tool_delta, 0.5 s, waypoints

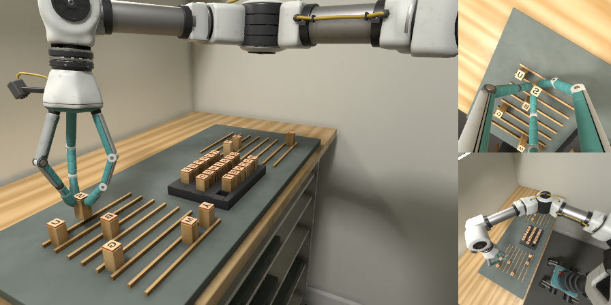R -248 257 463, -7 99 -14, 47 15 87, 16, tips 0 -11 198, 14 5 199, -15 6 199. Base. Camera 339, 0 36 93, 100 1 0

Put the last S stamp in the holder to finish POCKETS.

R427577451500500500485t500500500i491498498m508498498
